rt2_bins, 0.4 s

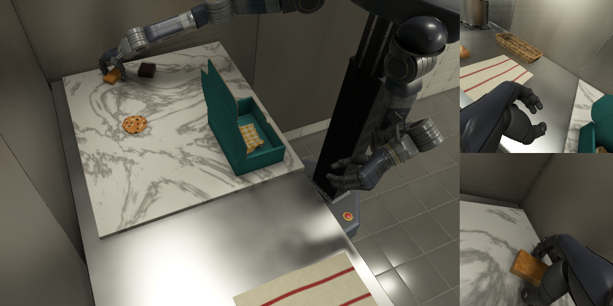R 676 -571 19, 6 -11 -99, 48 -87 12, 68, tips 15 6 124, 24 88 125, 7 89 125, -10 40 66, -21 39 60. L 389 300 170, 45 -70 -56, -81 -59 9, 23, tips 15 -28 124, 24 -66 125, 6 -66 125, -10 -41 66, -22 -39 60. Base. Camera 968 646 986, -36 -52 -77, -84 55 2

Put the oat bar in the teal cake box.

0 128 128 128 128 128 128 102 128 131 129 128 123 128 128 124 128 128 128 128 128 128 128 128 128 128 128 128 128 194 128 128 128 128 128 128 128 128 128 128 128 128 128 128 128 128 128 128
